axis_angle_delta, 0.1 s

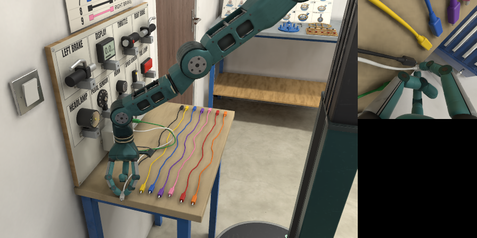R 493 309 833, -18 62 -77, -21 74 64, 21, tips 0 29 103, 12 7 151, -12 7 151. Base. Camera 116 970 1511, 25 -83 -50, -96 -29 0

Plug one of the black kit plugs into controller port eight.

position: 0.6 -1.1 1.0; rotation: 0.04 -0.08 -1.00 0.5; gripper: 0.6; thumb: 0.0 0.0 0.0; index: -1.3 -0.8 -0.8; middle: 1.3 -0.8 -0.8
base: 0.0 0.0 0.0
